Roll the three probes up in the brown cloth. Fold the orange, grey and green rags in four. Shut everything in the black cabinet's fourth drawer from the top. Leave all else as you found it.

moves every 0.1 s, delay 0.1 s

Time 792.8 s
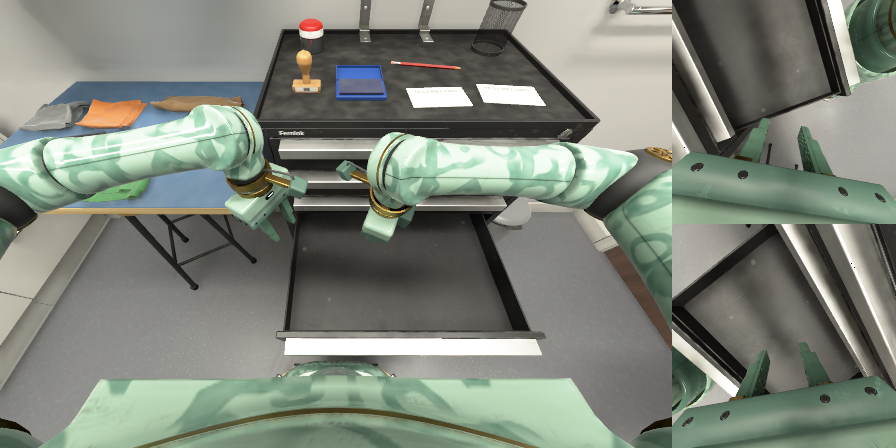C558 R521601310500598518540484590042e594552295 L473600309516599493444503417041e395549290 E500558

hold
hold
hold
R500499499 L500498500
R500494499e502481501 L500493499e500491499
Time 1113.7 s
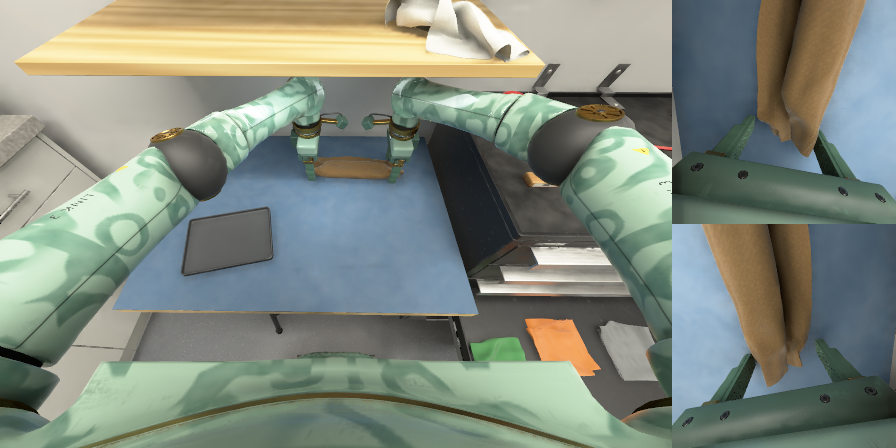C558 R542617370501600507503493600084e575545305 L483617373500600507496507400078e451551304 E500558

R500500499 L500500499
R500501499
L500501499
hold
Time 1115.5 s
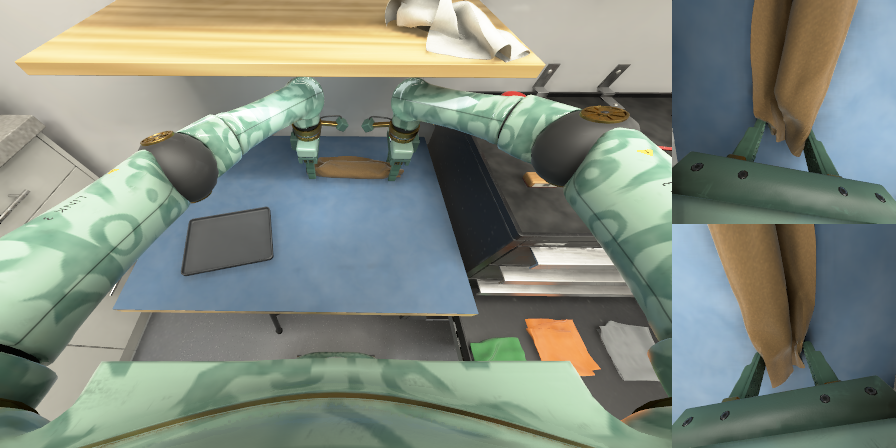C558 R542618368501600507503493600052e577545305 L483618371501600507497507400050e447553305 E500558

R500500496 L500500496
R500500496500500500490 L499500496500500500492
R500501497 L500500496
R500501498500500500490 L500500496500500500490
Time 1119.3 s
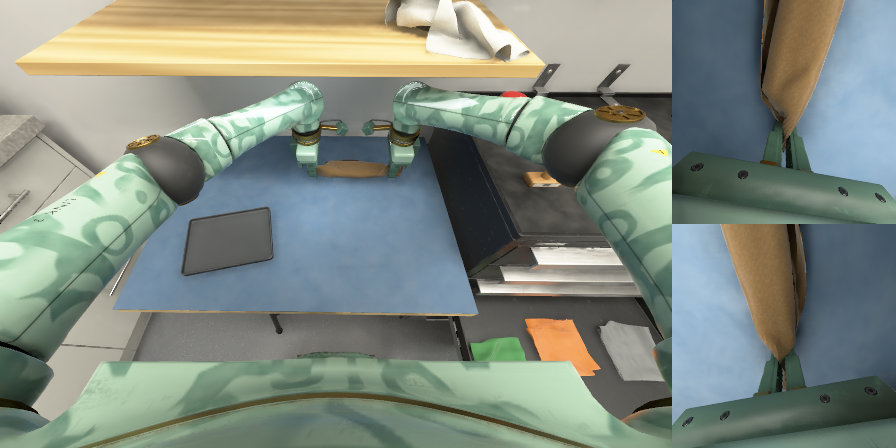C558 R541618366500600507503493600006e580544304 L483618368500600507497507400007e442554305 E500558

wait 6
R500501500
hold
R500500499
hold
hold
hold
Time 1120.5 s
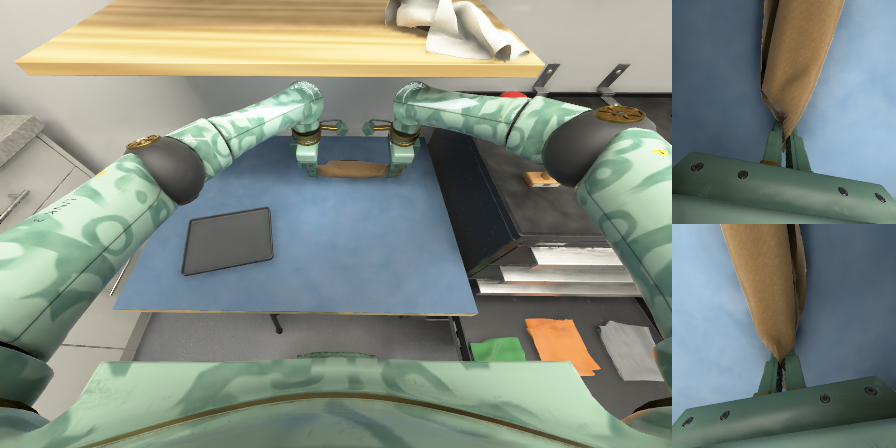C558 R541618366500600507503493600006e580544304 L483618368500600507497507400007e442554305 E500558

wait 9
L500501500
hold
hold
hold
R500499500502500500500 L499499500502500500500
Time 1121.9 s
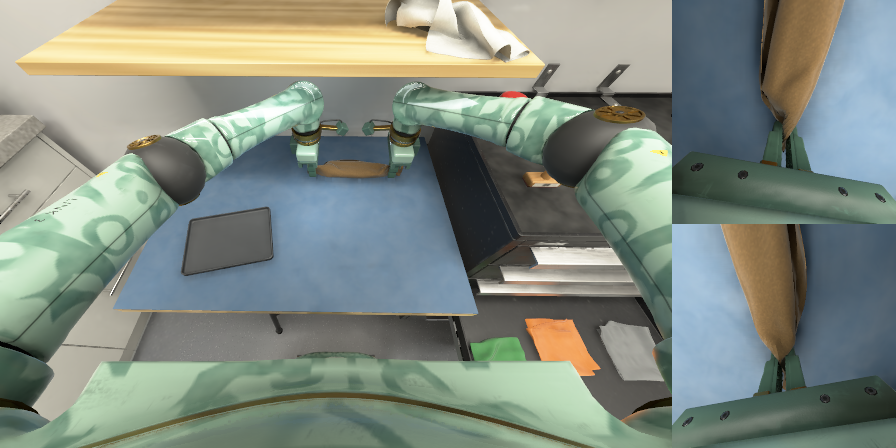C558 R541618366500600507503493600006e580544304 L483618368500600507496507400007e442554305 E500558

R500497500504500500500 L500498500504500500500
R500495500507500500500 L500495500506500500500
R500493500509500500500 L499493500508500500500
R500492499509500500490 L499492499509500499500
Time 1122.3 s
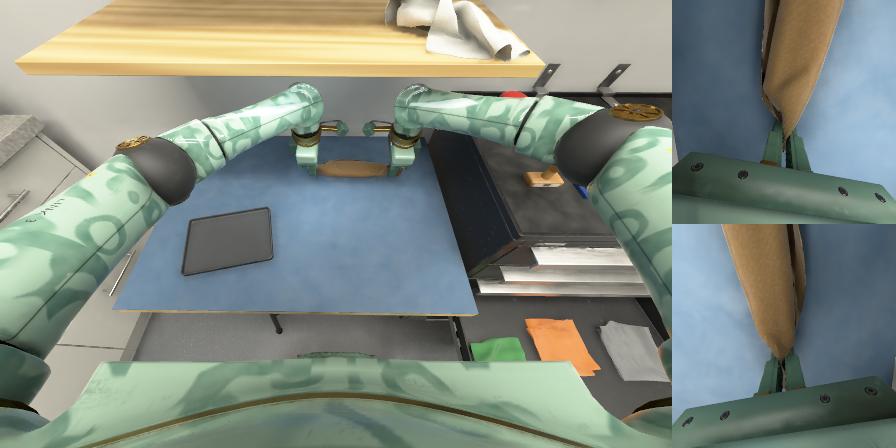C558 R542617366501599515503485599006e583543303 L483617368500599514496514401007e438554305 E500558

R500492498509500500500 L500492497510499499500
R500492497509500500500 L500492497510499499500
R500492496509500500500 L500492496509500500500
R500491494509500499500 L500492494509500500500
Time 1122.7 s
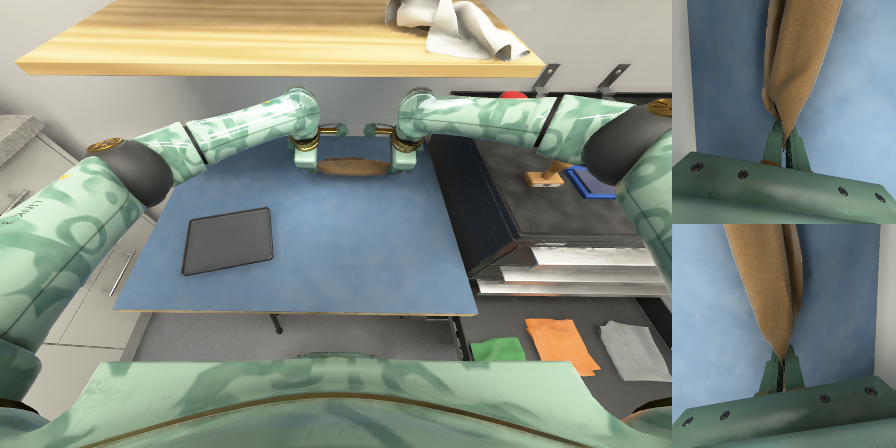C558 R541614365501596528503472596005e589541301 L483614367501596528497528404007e429554304 E500558

R499491493509500500500 L499492493509500500500
R499491492510500500500 L499491492509500500500
R500492491509500500500 L499491491509500499500
R500493491507500500500e508494496 L499493492507500499500
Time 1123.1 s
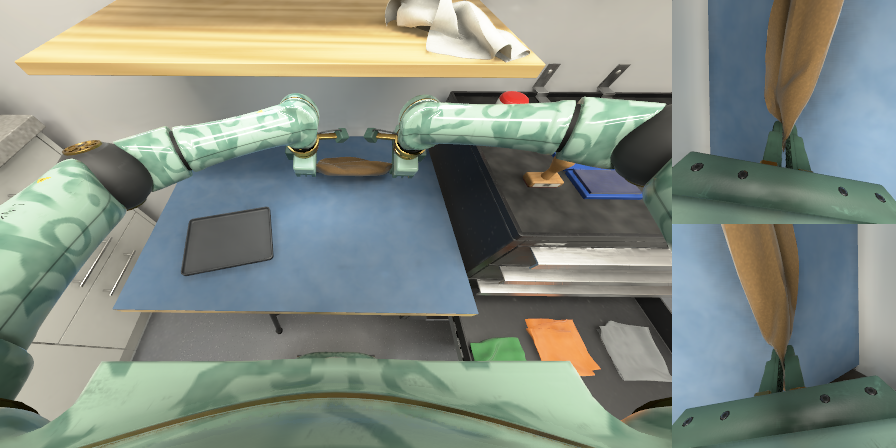C558 R541610362501591541503459591005e595539299 L483610364501591541497541409007e423554303 E500558

R499494493505500500500 L499495493505500500500
R499497496503500500500 L500497496503500500500
hold
hold
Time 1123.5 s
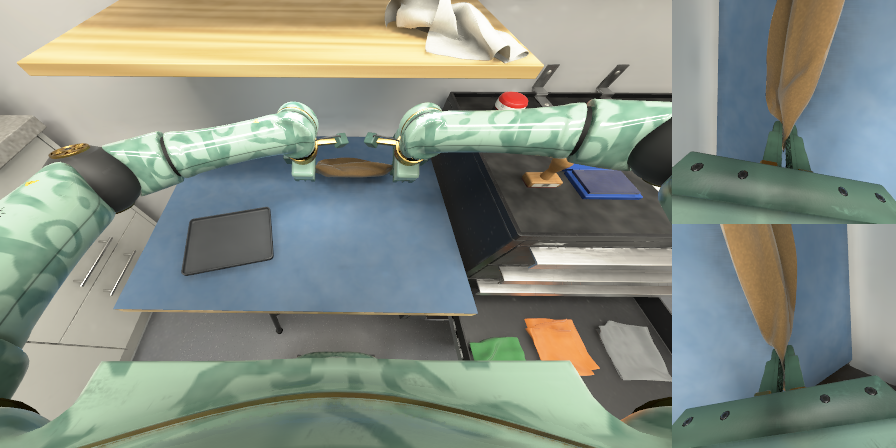C558 R541609360501588547503453588005e598538298 L483609362502588547498547412007e419555302 E500558

hold
hold
hold
hold
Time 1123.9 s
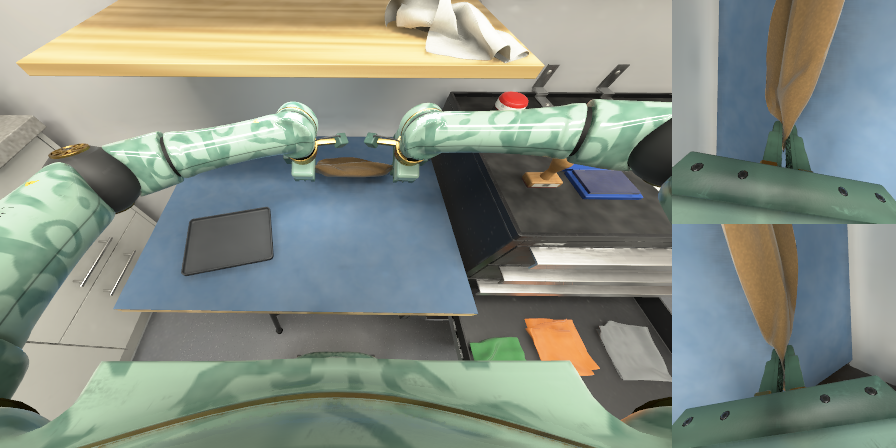C558 R541609360501588547503453588005e598538298 L482609362502588547498547412007e419555302 E500558

hold
R499497495 L499497494
R499495489 L498494488
R498492482500500499500 L496492482
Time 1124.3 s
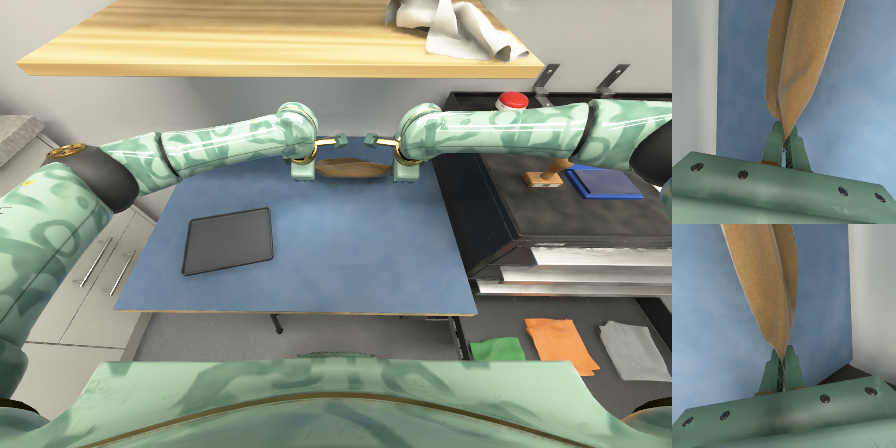C558 R540608359501588547503453588005e598537297 L482608361502588547498547412007e418555301 E500558

R496491477 L495491478499500501500
R495491475 L494491475
R495492475499500500500 L494491474
R494492475497499500500 L494492474497500500500
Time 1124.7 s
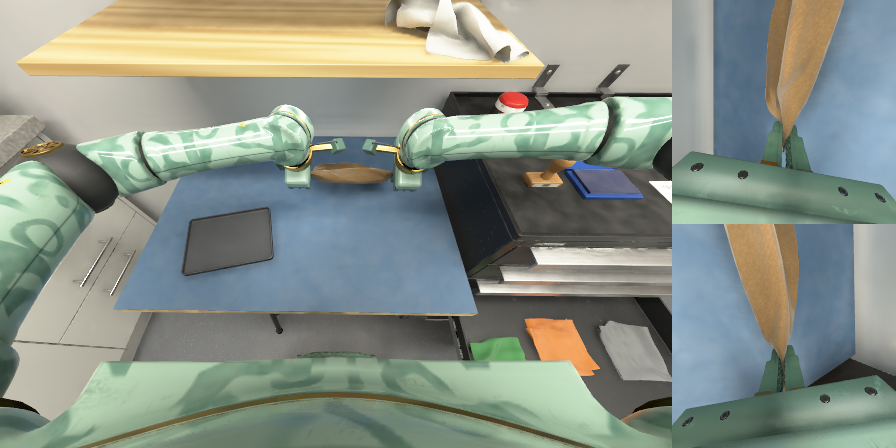C558 R539605350502588547503453588005e600535296 L480605351501589546497546411007e413553300 E500558

R494492475496499500500 L493493475495500500500
R493493474493500500500 L493493473493500501500
R492494473491500500500 L492493472491499501500
R492494472489499499500 L491493471489499501500
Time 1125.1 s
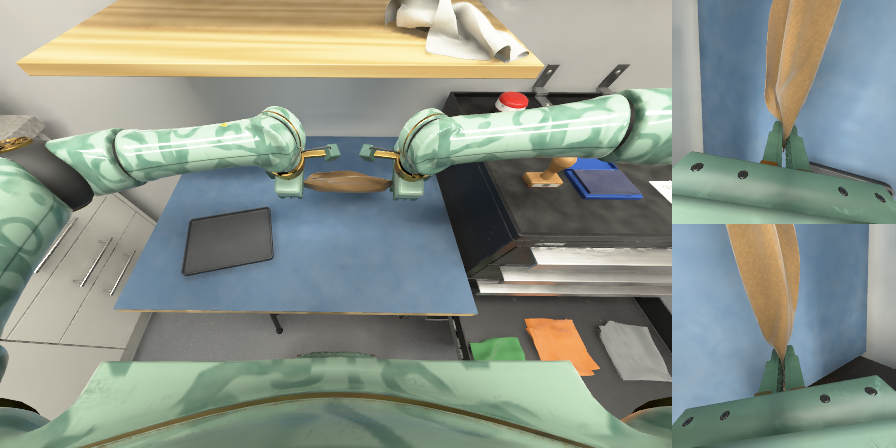C558 R536602339501592540502460592005e601532295 L477602340501592540497540408007e408550299 E500558

R492494473489499499500 L491494472489499500500
R492495475489500500500 L492496473489499500500
R492496477489500500500 L492496476488500501500
R493497480489499500500 L493497479488500501500
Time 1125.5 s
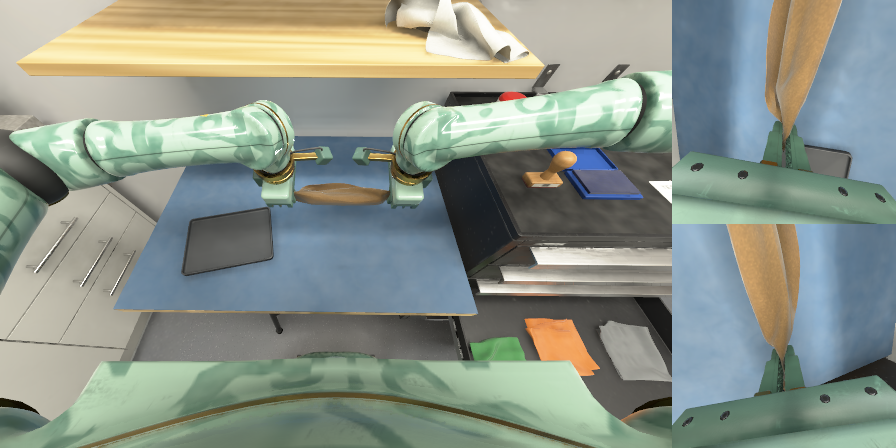C558 R532600328501597525502475597005e600528297 L474600329501597525498525403007e404546298 E500558

R494498482489499500500 L494497481489499500500
R496498487490500500500 L495498485491499500500
R497498491493500500500 L497499490493500500500
L499499495496500500500
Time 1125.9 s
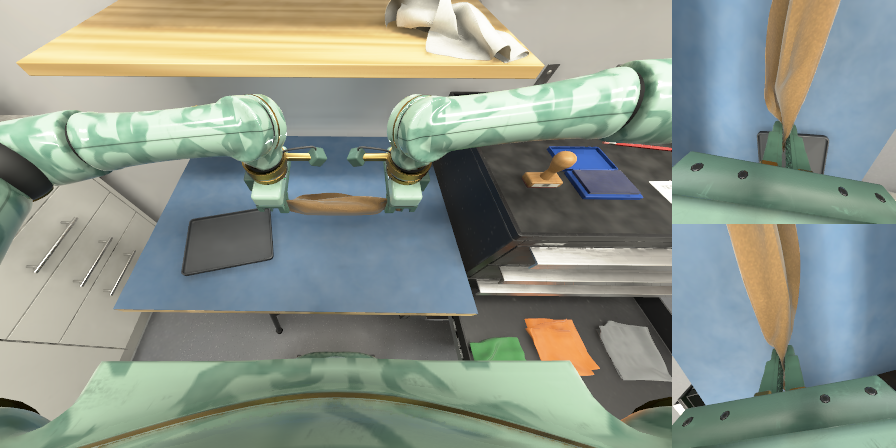C558 R530599322501599511501489599005e597526298 L472599322500599511499511401007e402543297 E500558

hold
hold
hold
hold
B496499500
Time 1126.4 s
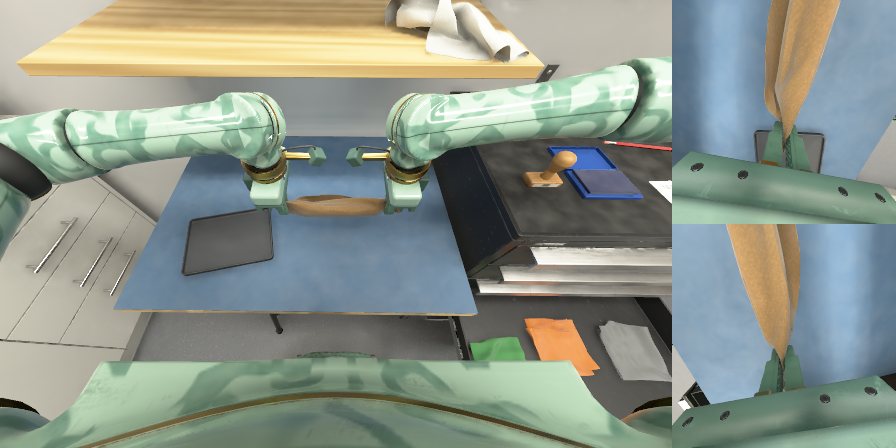C558 R530599321501600509501491600005e597526298 L471599321500600509499509400007e402543297 E500558

B486496500
B475493500
B464491500
B454488500
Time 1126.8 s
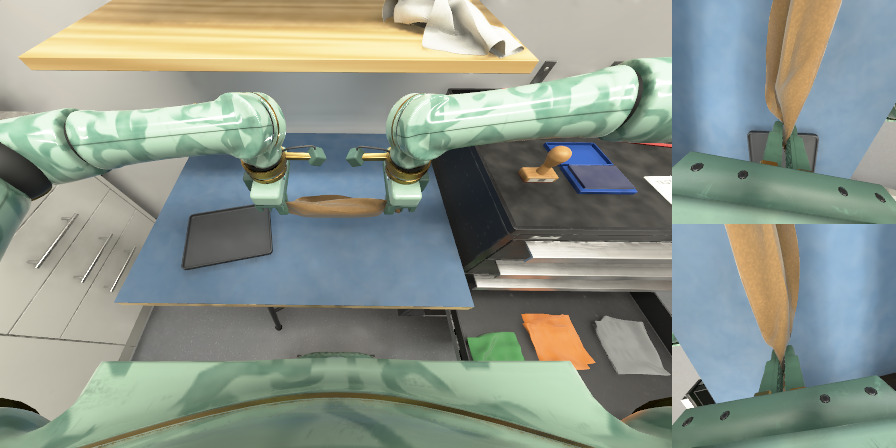C558 R530599321501600509501491600005e597526297 L471599321500600509499509400007e402543297 E500558

B447486500
B441484500
B437483500
B435483500
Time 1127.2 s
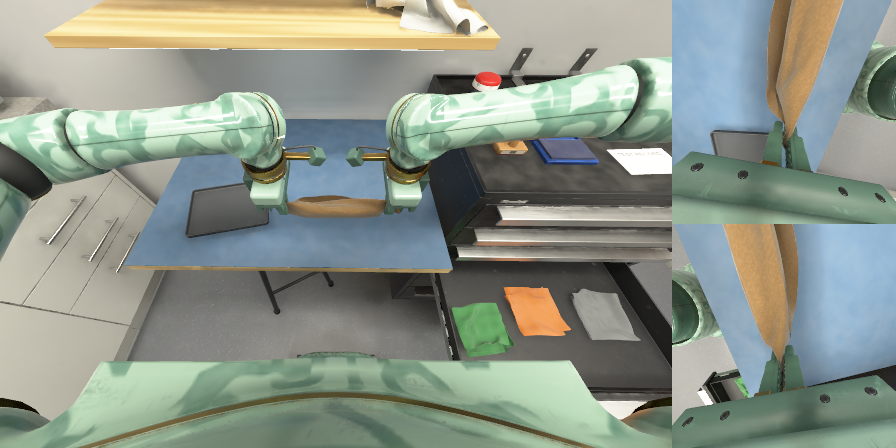C558 R530599321501600509501491600005e597526297 L471599321500600509499509400007e402543297 E500558

B437483500
B440483500
B445485500
B452488500
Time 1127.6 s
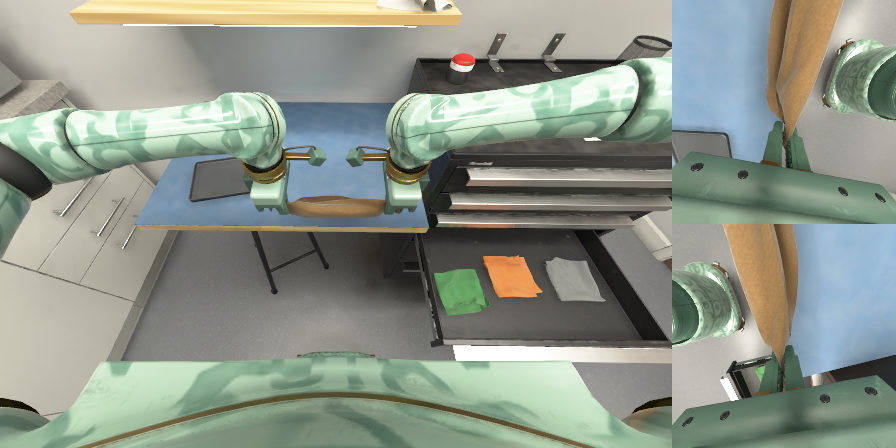C558 R530599321501600510501490600005e597526298 L471599321500600509499509400007e402543298 E500558

R499500500499500500500 B461490500
B472492500
B484495500
hold
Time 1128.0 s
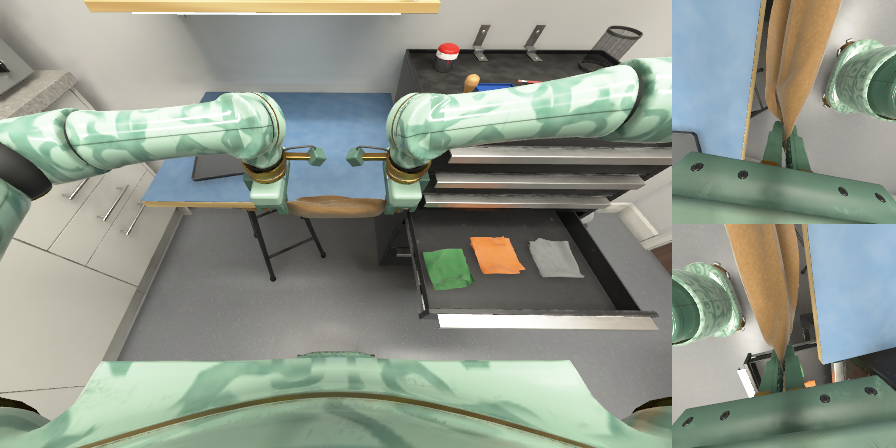C558 R530599321500600509501491600005e597526299 L471599322500600509499509400007e402543298 E500558

B499498500
B500495500
B501493500
R502499499 B501494500
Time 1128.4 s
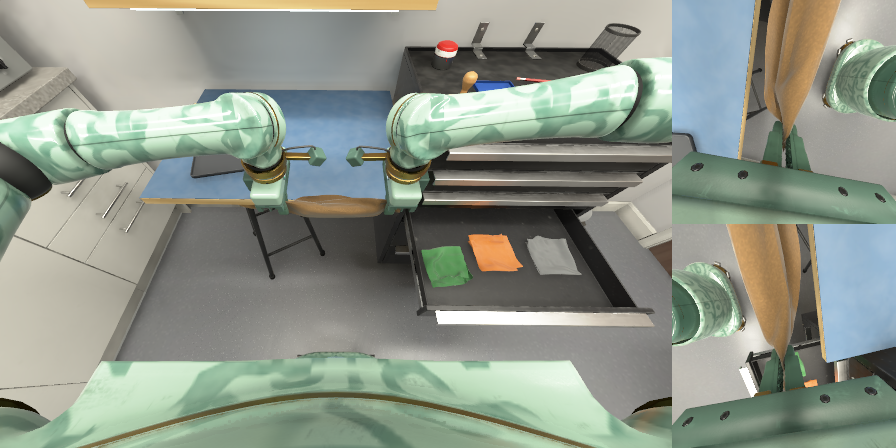C558 R530599321501600509501491600005e597526298 L472599321500600509499509400007e402543297 E500558

B500496500
hold
hold
hold
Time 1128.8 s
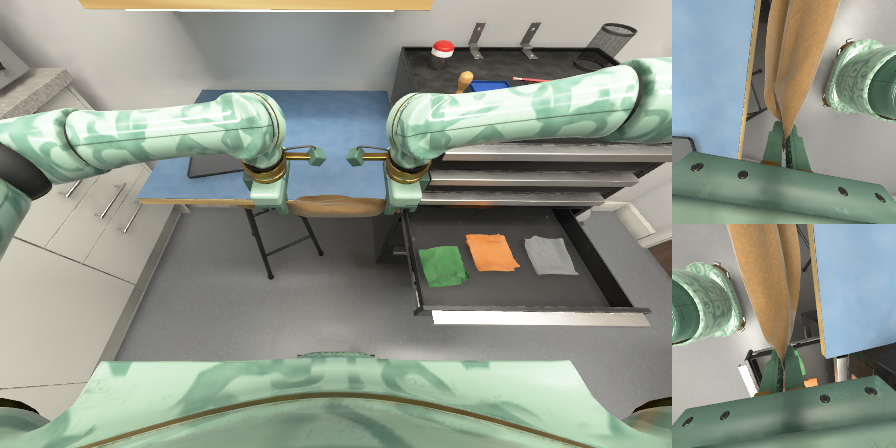C558 R530599321500600509501491600005e597526298 L471599321500600509499509400007e402543297 E500558

B500499500
B500498500
hold
B500498500
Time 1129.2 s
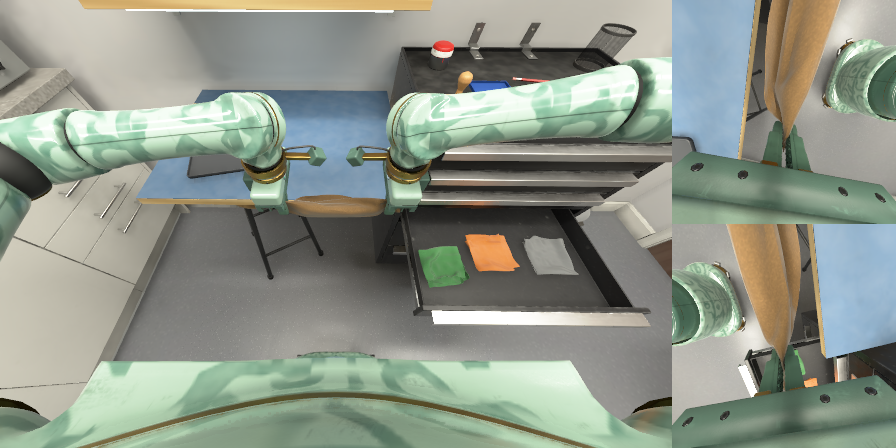C558 R530599321501600509501491600005e597526298 L471599321500600509499509400007e402543297 E500558

B500497500
B500497500
B500497500
B500496500
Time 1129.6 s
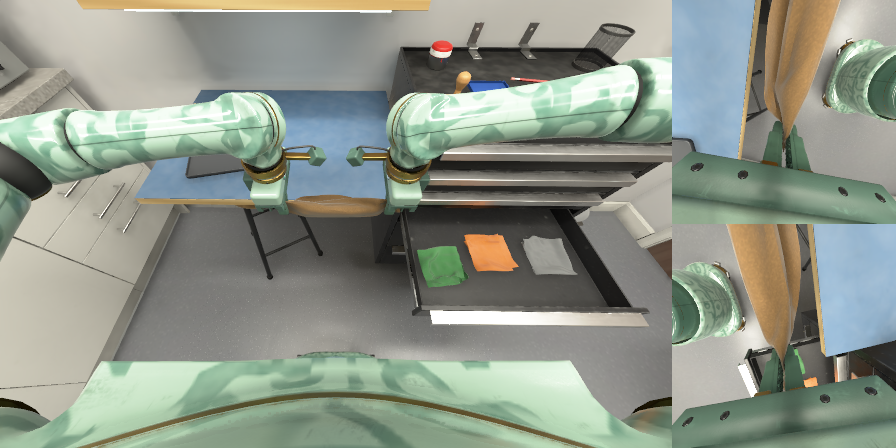C558 R530599321501600509501491600005e597526298 L471599321500600509499509400007e402543297 E500558

B500496500
B501496500
B501496500
B500495500
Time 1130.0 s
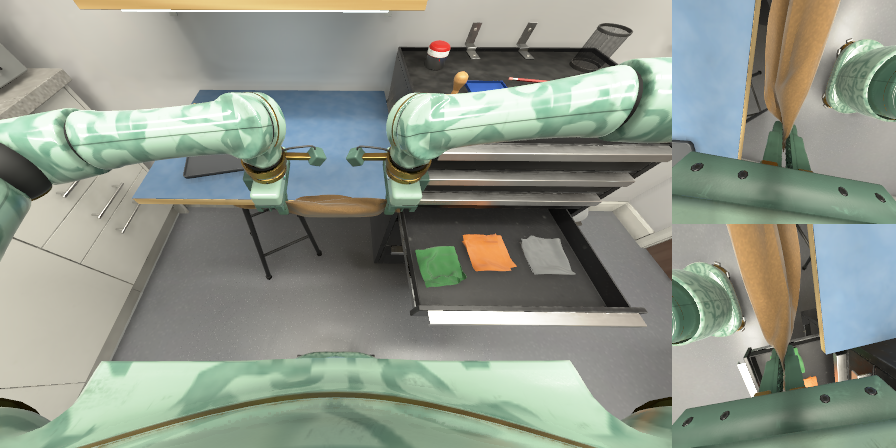C558 R530599321500600509501491600005e597526298 L471599321500600509499509400007e402543297 E500558

B500495500
B500495500
B500495500
B500495500
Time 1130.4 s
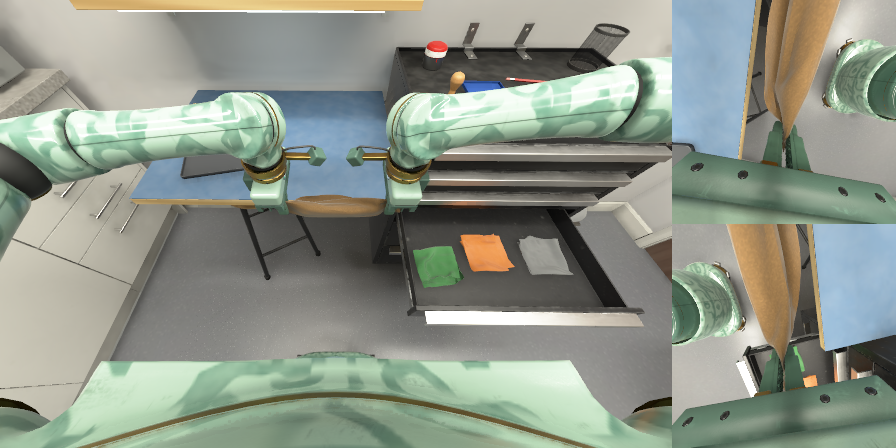C558 R530599321500600509501491600005e597526298 L471599321500600509499509400007e402543297 E500558

B500495500
B500494500
B500494500
B500494500
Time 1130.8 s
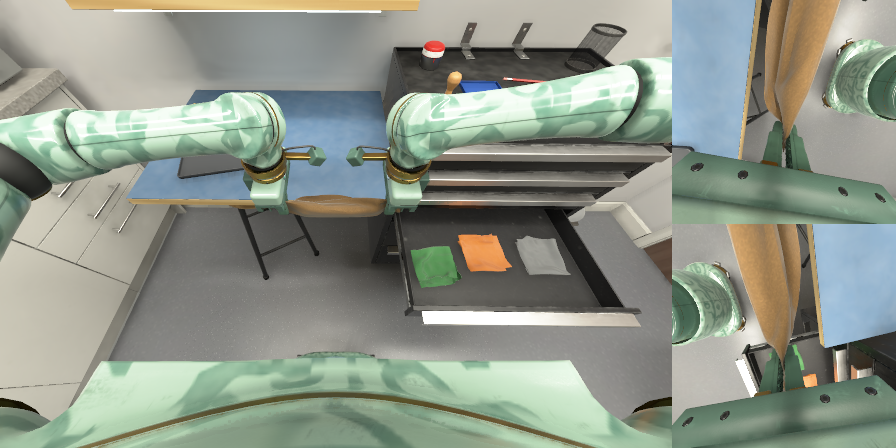C558 R530599321501600509501491600005e597526298 L471599321500600509499509400007e402543297 E500558

B500495500
B500495500
B500494500
B500494500
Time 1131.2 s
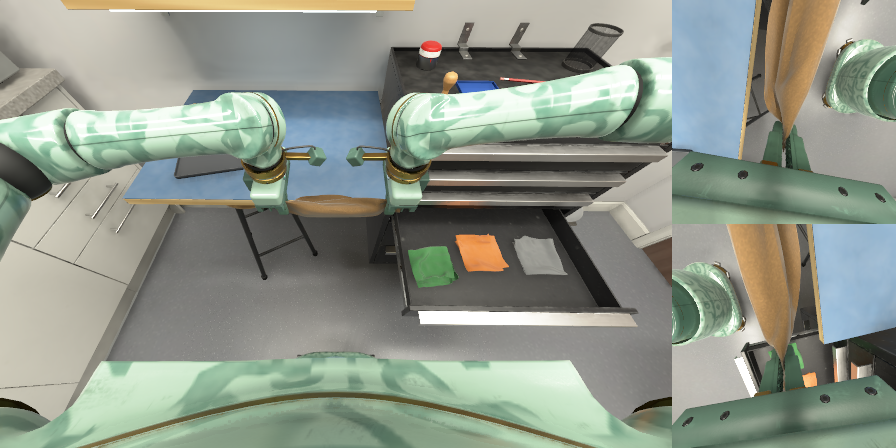C558 R530599321501600509501491600005e597526298 L471599321500600509499509400007e402543297 E500558

B500495500
B500495500
B500495500
B500495500
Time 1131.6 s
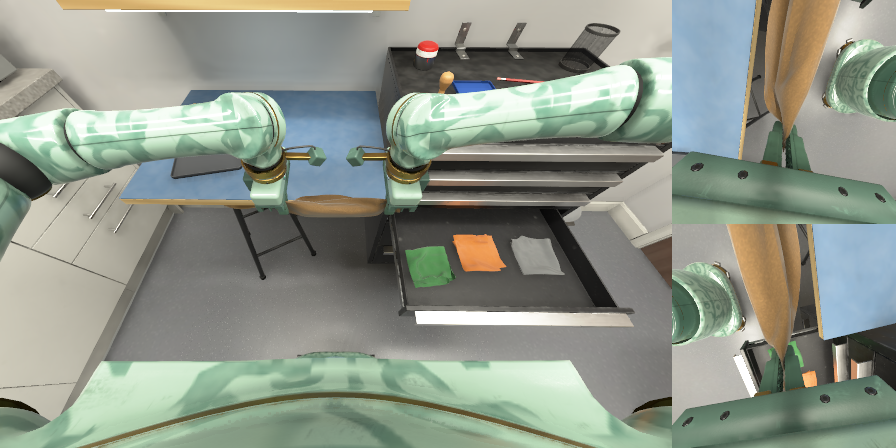C558 R530599321501600509501491600005e597526298 L471599321500600509499509400007e402543297 E500558

B500495500
B500495500
B500496500
B500496500
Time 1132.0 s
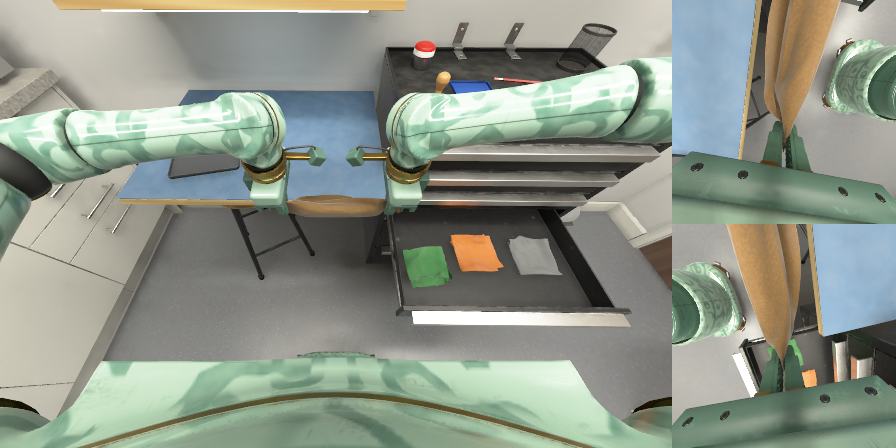C558 R530599321501600509501491600005e597526298 L471599321500600509499509400007e402543297 E500558

B500496500
B500496500
B500497500
B500497500
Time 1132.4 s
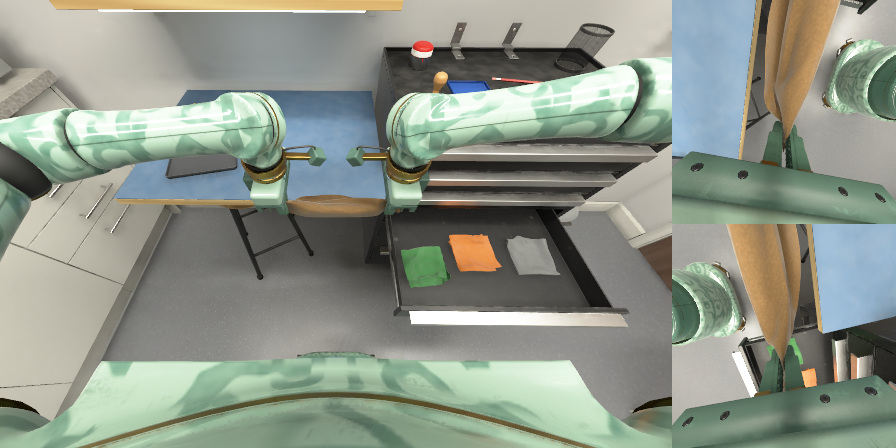C558 R530599321501600509501491600005e597526298 L471599321500600509499509400007e402543297 E500558

hold
B500498500
hold
B500498500
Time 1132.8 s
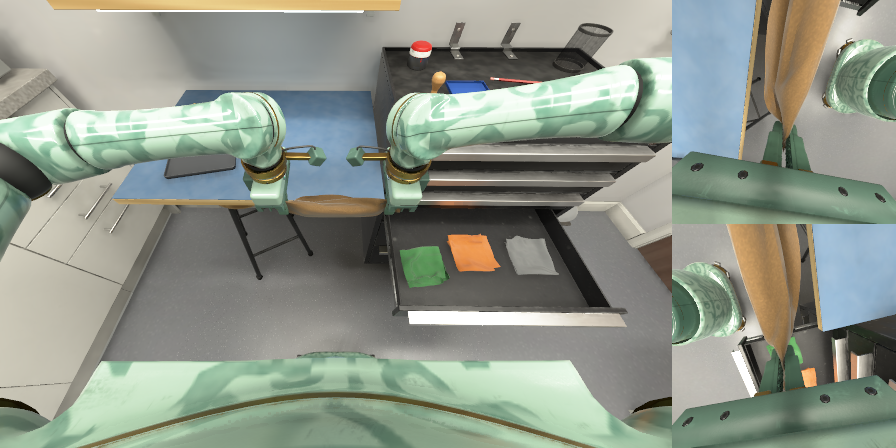C558 R530599321501600509501491600005e597526298 L471599321500600509499509400007e402543297 E500558

hold
hold
hold
B500499500
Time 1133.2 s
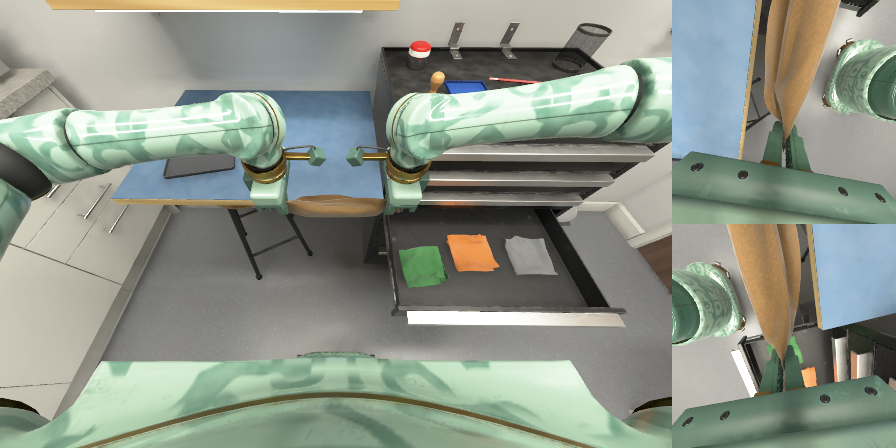C558 R530599321500600509501491600005e597526298 L471599321500600509499509400007e402543297 E500558

B500496500
B500493500
B500492500
B500493500
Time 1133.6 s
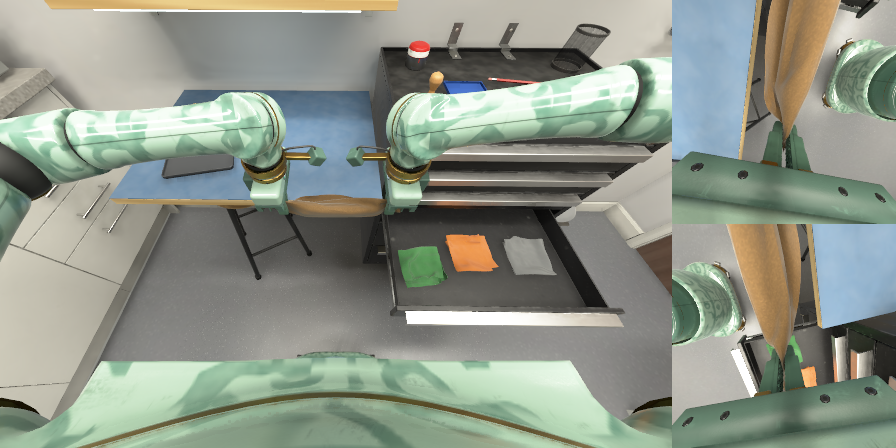C558 R530599321501600509501491600005e597526298 L472599321500600509499509400007e402543297 E500558

B500495500
hold
hold
hold
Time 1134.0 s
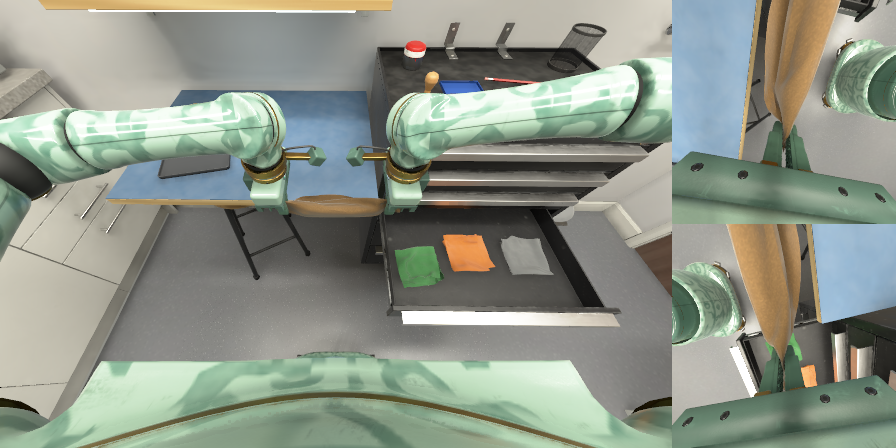C558 R530599321500600509501491600005e597526298 L471599321500600509499509400007e402543297 E500558

B500499500
B500498500
hold
B501498500
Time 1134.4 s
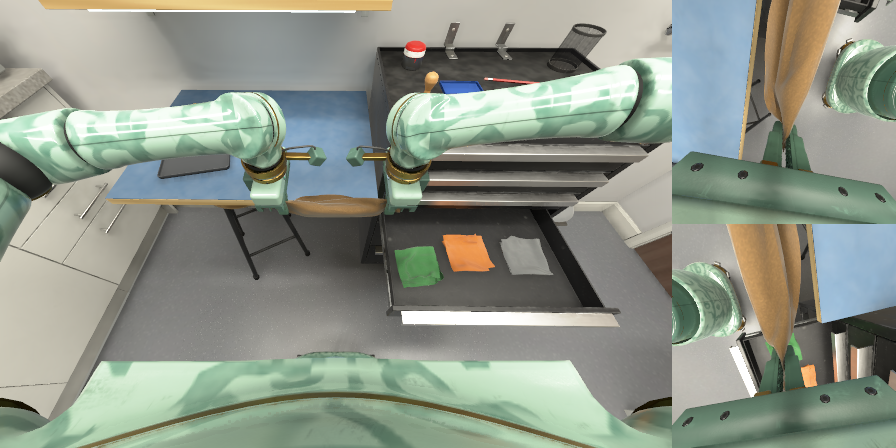C558 R530599321501600509501491600005e597526298 L471599321500600509499509400007e402543297 E500558

B501497500
B500497500
B500497500
B500497500
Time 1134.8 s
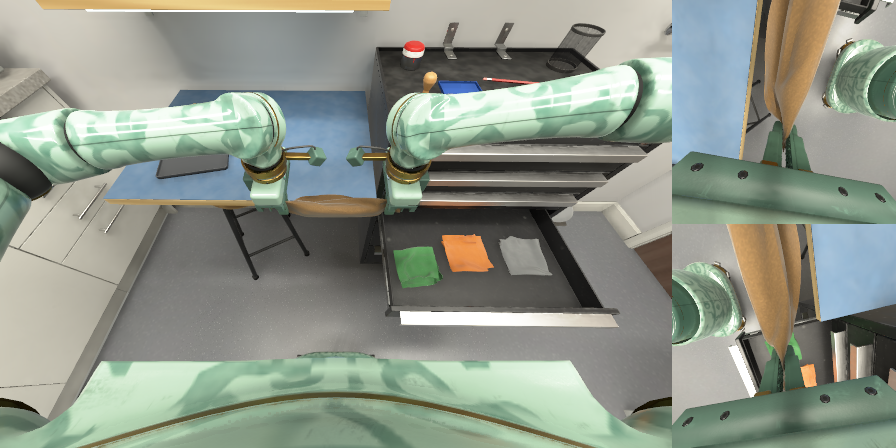C558 R530599321501600509501491600005e597526298 L471599321500600509499509400007e402543297 E500558

B500496500
B500496500
B500496500
B500496500
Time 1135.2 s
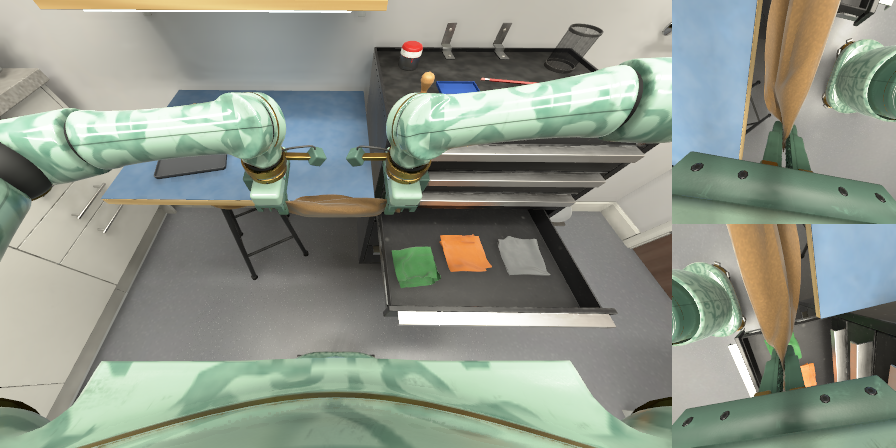C558 R530599321501600509501491600005e597526298 L471599321500600509499509400007e402543297 E500558

B500495500
B500495500
B500495500
B500495500
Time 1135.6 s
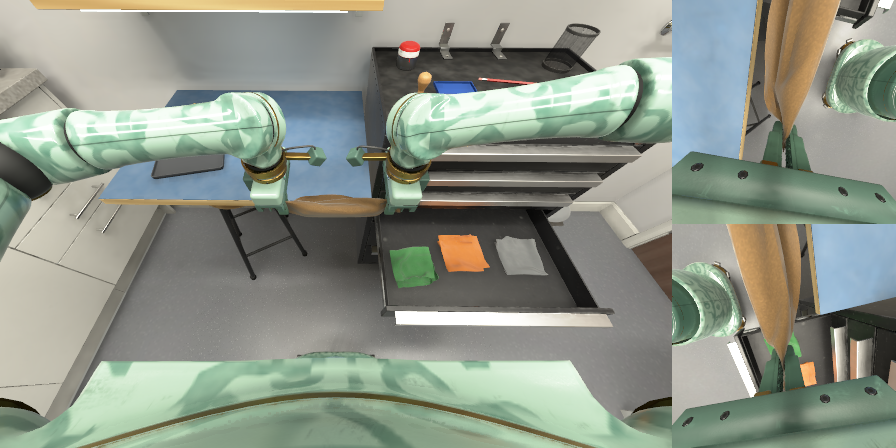C558 R530599321501600509501491600005e597526298 L471599321500600509499509400007e402543297 E500558

B500495500
B500495500
B500494500
B500494500
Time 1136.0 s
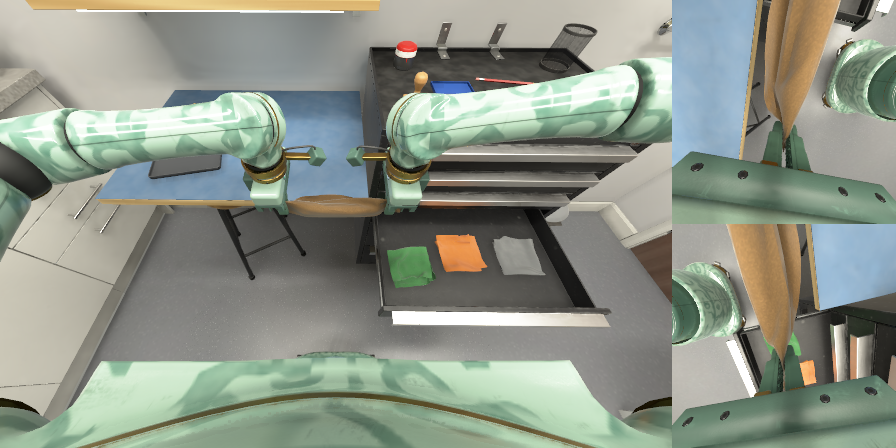C558 R530599321501600509501491600005e597526298 L471599321500600509499509400007e402543297 E500558

B500494500
B500495500
B500495500
B500494500
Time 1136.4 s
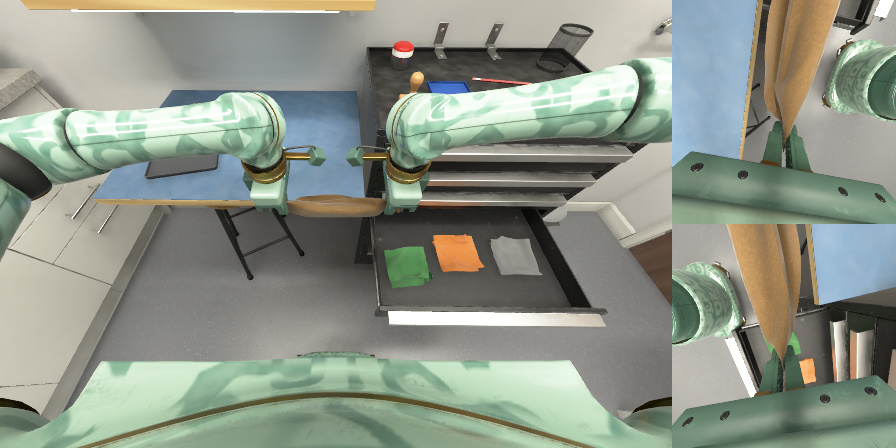C558 R530599321500600509501491600005e597526298 L471599321500600509499509400007e402543297 E500558

B500494500
B500495500
B500495500
B500495500
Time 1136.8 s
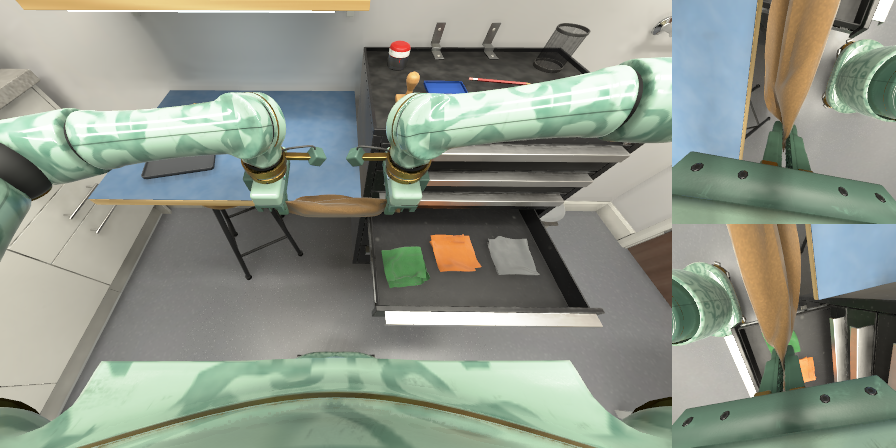C558 R530599321500600509501491600005e597526298 L471599321500600509499509400007e402543297 E500558

B500495500
B500495499
B500495500
B500496500
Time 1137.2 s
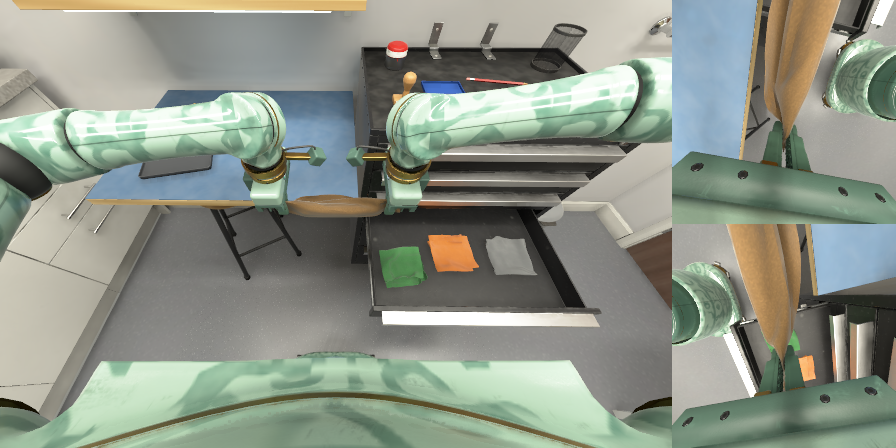C558 R530599321501600509501491600005e597526298 L471599321500600509499509400007e402543297 E500558

B500496500
B500496500
B500497500
B500497500
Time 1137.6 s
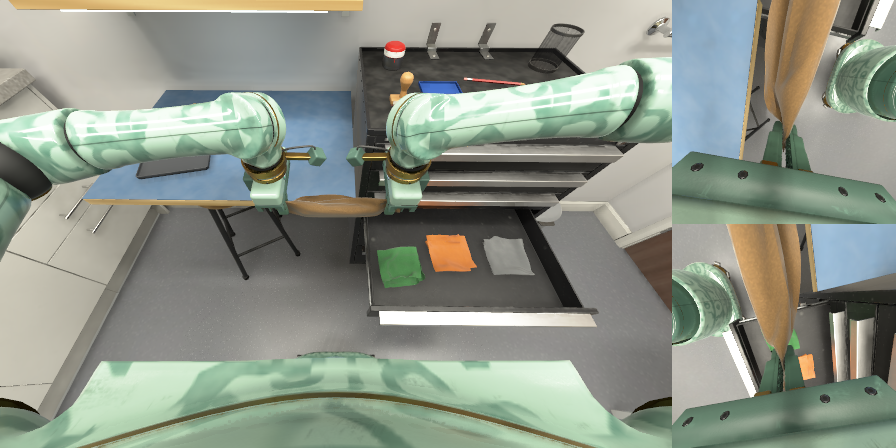C558 R530599321501600509501491600005e597526298 L471599321500600509499509400007e402543297 E500558

hold
B500498500
B500498500
B500498500
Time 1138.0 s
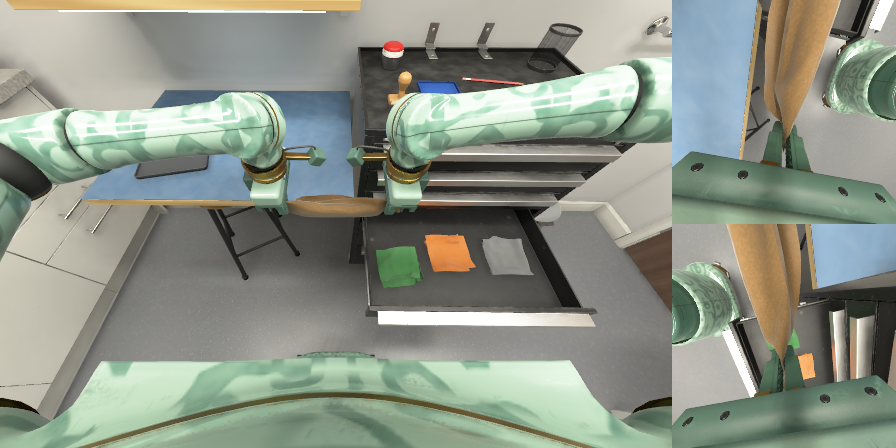C558 R530599321501600509501491600005e597526298 L471599321500600509499509400007e402543297 E500558

hold
B500499500
hold
hold
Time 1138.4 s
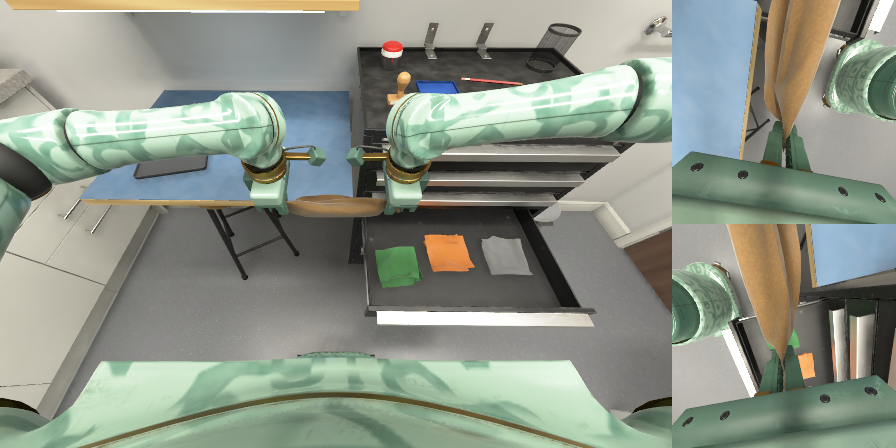C558 R530599321501600509501491600005e597526298 L471599321500600509499509400007e402543297 E500558

B500497500
B500494500
B500493500
B501493500
